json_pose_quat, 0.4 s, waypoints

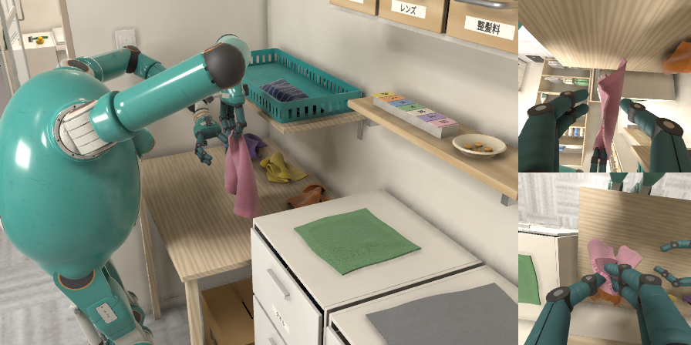R 401 -103 316, 0 -5 -100, -16 99 -5, 0, tips 0 -5 142, 12 7 145, -12 7 145. L 399 57 183, 0 -86 -50, 100 0 -1, 45, tips 0 31 146, 12 -31 147, -12 -30 147. Base. Camera -68 -1414 868, 34 83 -43, 92 -39 -3
{"right": {"position": [0.401, -0.103, 0.316], "rotation": [0.001, 0.083, -0.996, 0.023], "gripper": 0.000, "thumb": [0.000, -0.005, 0.142], "index": [0.012, 0.007, 0.145], "middle": [-0.012, 0.007, 0.145]}, "left": {"position": [0.399, 0.057, 0.183], "rotation": [0.349, 0.611, 0.616, -0.356], "gripper": 0.045, "thumb": [0.000, 0.031, 0.146], "index": [0.012, -0.031, 0.147], "middle": [-0.012, -0.030, 0.147]}, "base": [0.000, 0.000, 0.000]}

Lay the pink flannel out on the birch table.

{"right": {"thumb": [0.000, 0.003, 0.138], "index": [0.012, 0.000, 0.141], "middle": [-0.012, -0.001, 0.141]}, "left": {"position": [0.400, 0.021, 0.186], "rotation": [0.341, 0.614, 0.620, -0.349], "index": [0.012, -0.030, 0.147]}}
